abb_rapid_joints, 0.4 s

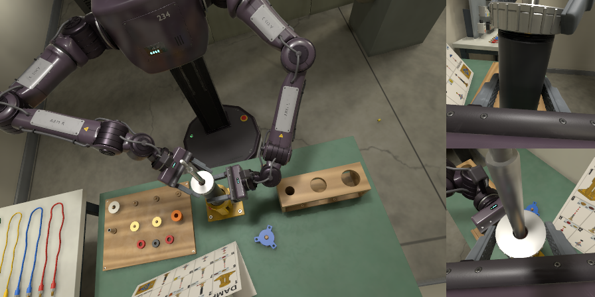R joints 98 47 -110 114 -28 -13 -79, 546 -24 1021, 49 56 -67, 76 -66 0, 72. L joints 64 30 -102 63 4 59 -119, 547 -25 929, -10 -99 -10, -100 10 -1, 60. Torso joints 764. Base. Camera 816 132 1745, -44 -8 -89, 25 95 -21
T_ROB_R: MoveAbsJ [98.3,47.2,-110.2,113.9,-28.1,-12.9,-79.4], vmax, fine, tool0;
T_ROB_R: g_MoveTo 71.5;
T_ROB_L: MoveAbsJ [64.0,29.7,-101.8,63.0,4.4,58.8,-119.3], vmax, fine, tool0;
T_ROB_L: g_MoveTo 59.8;
Set_torso [764.0];
Set_base [0.0,0.0,0.0];

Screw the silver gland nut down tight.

T_ROB_R: MoveAbsJ [95.1,28.8,-101.6,114.2,-63.0,-45.1,-23.1], vmax, fine, tool0;
T_ROB_R: g_MoveTo 59.5;
T_ROB_L: MoveAbsJ [63.9,29.7,-101.7,62.9,4.3,58.8,-119.0], vmax, fine, tool0;
T_ROB_L: g_MoveTo 49.8;
